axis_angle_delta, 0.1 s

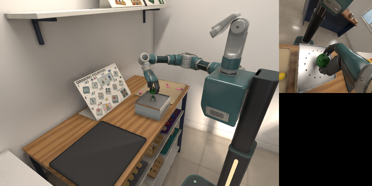R 486 9 1044, 0 0 -100, -94 33 0, 52, tips 15 14 124, 24 81 126, 7 81 125, -10 42 56, -22 42 51. Base. Camera -127 785 1565, 61 -63 -48, -73 -68 -3

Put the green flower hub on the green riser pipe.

position: -0.5 0.9 -0.9; rotation: 0.01 0.02 1.00 3.5; gripper: 3.8; thumb: 0.1 0.9 -0.1; index: -0.1 -0.4 0.0; middle: 0.0 -0.4 -0.1; ring: 0.0 0.0 0.0; little: 0.0 0.0 0.0
base: 0.0 0.0 0.0
